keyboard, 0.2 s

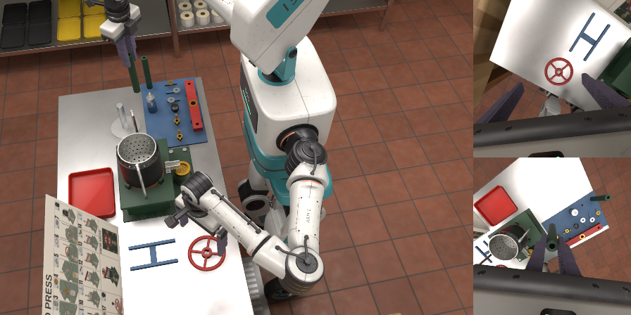R -318 1032 1091, 1 100 0, 48 -1 88, 23. L -79 1205 576, 0 100 0, -77 0 64, 128. Base. Camera 1409, 1 82 57, 100 -1 0

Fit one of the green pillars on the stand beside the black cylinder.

R> r26 s38 x9
